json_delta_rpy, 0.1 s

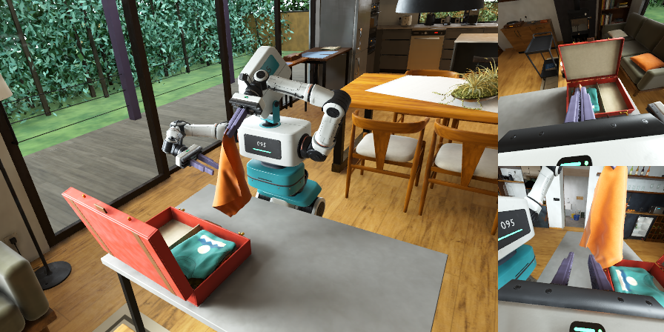R 386 -87 1025, -6 96 -26, 100 4 -8, 36. L 447 67 1237, 82 -5 -57, -3 -100 5, 2. Base. Camera 1317 820 1672, -71 -55 -45, -58 81 -7

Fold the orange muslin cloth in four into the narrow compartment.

{"right": {"position": {"x": 1.6, "y": 10.8, "z": 1.2}, "rotation": {"roll": 0.5, "pitch": 0.5, "yaw": -0.4}}}
